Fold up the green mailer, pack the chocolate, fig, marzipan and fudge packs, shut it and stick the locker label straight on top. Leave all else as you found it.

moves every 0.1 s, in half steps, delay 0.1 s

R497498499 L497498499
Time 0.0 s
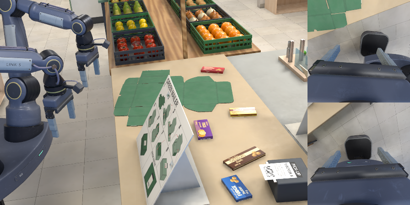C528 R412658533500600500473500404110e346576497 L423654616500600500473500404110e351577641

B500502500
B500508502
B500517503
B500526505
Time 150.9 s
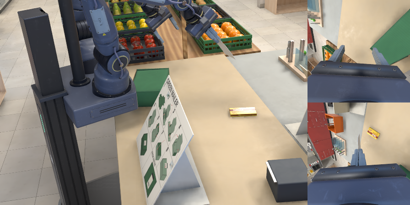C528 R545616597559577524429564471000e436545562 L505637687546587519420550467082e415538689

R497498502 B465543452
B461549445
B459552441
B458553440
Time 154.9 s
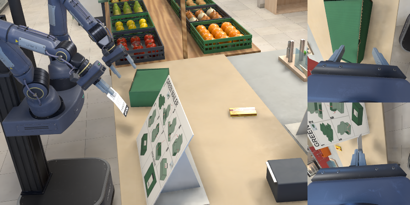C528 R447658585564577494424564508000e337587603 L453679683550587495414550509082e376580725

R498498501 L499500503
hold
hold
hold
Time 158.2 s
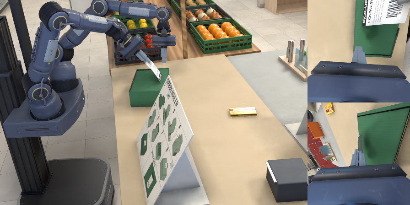C528 R480664673564577493424564508000e395587624 L498675699493598480401495511000e426608730

R491524501e501498516
R491520501e493494523
R485522502e476486544
R476528503e461482565
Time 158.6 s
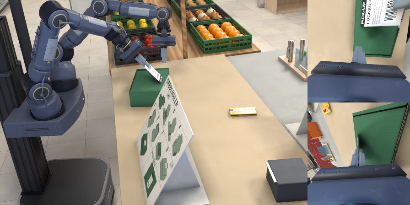C528 R478670674564577493423564508000e393586629 L498675699493598480401495511000e426608730

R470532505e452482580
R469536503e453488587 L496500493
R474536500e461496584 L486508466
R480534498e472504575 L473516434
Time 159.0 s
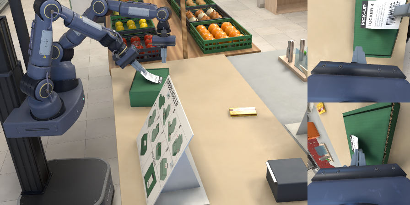C528 R473678675564577494424564508000e383583646 L497676696493598480401495511000e426607729

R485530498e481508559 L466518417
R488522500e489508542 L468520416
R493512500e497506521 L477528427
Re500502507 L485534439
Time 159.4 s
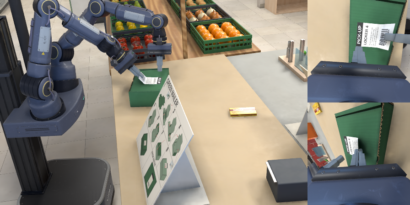C528 R471682675564577493424564508000e380584656 L491681679493598480401495511000e425607722

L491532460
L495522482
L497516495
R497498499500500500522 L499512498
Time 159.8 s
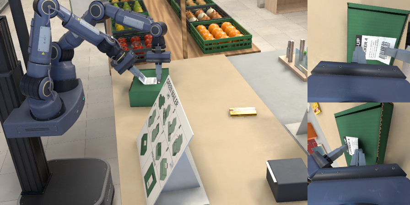C528 R471683675564577493424564508000e380584656 L490686674493598480401495511000e426609719

hold
R493498500
R490498499e489500509
R484496501
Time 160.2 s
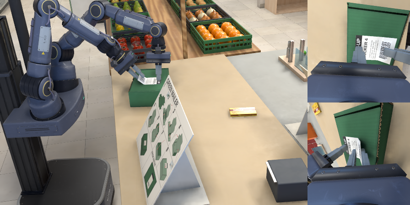C528 R470683674564577493424564508022e379584657 L490686674493598480401495511000e426609719

R472496504
R460500504499498498500e460498518
R445496507488488500500e444496519
R438492506476474503540e440494510
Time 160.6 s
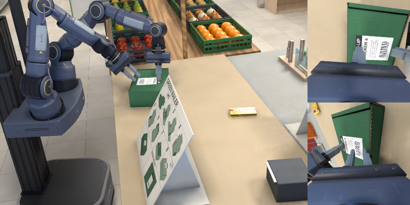C528 R462683676564576493424565503022e371584660 L490686674493598480401495511000e426609719

R448500504461454506540e456496505
R464510504449440506540e481498500
R478518502442432506538
R484518501444432505500
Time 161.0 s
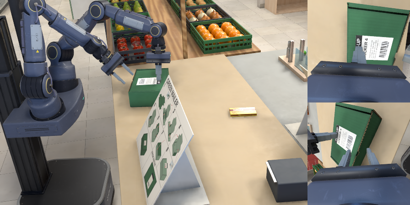C528 R454684677564576493431554452061e365583661 L490686674493598480401495511000e426609719

R488520500442432506500
R496522500445434507500
R502524499445434507500
R503526498447436505500
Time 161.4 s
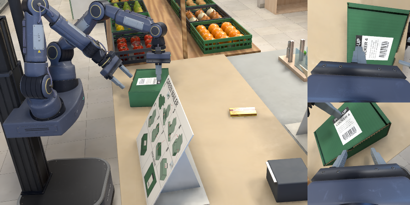C528 R453689677564576493465521409070e369584662 L490686674493598480401495511000e426609719

R509526499460452504500
R515524498476470503500
R513514499489486502500
hold
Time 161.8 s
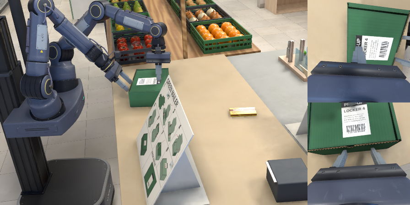C528 R455694676564577494490500401070e373586666 L490686674493598480401495511000e426609719

R499498498500500500500
hold
hold
R498498501 L496508500512502504500
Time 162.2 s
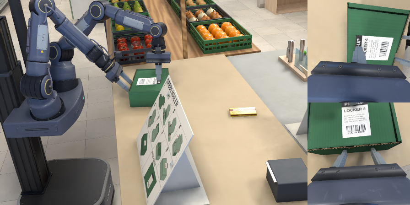C528 R455694676564577494490500401070e373586666 L490686674493598480401495511000e426609719

L490508499523502507500
L487508499530502510500
L482506497528502511500
L465506501519500507500
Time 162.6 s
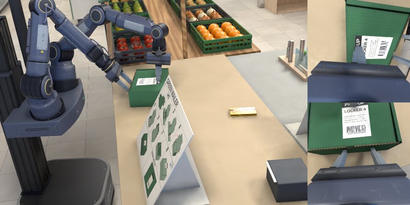C528 R455694676564577494490500401070e373586666 L489687674488599498401488510000e427614710

L446506504
L435506506e463452509
L433508507e464456511
R502500499 L436506507e467462511
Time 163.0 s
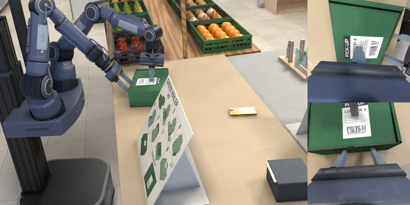C528 R455694676564577494490500401070e373586666 L478687674488599501401488510000e420605711

L436506507
L435506506
L442504501
L484490479
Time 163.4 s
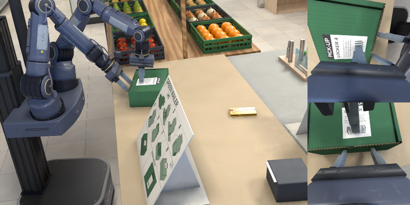C528 R455694676564577494490500401070e373586666 L466687675488599501401488510000e413598714

L533476455
L576476459
L589490477
L585504491
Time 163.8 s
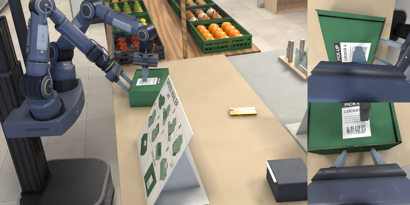C528 R455694676564577494490500401070e373586666 L479684668486599502401486510000e422609707

L563512495
L536514496
L509516499
L478510502
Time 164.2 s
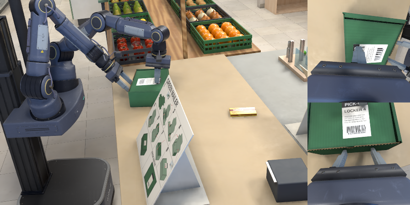C528 R455694676564577494490500401070e373586666 L488687667486599501401486510000e428618704

L452506507
L436506507
L432508508
L433506507
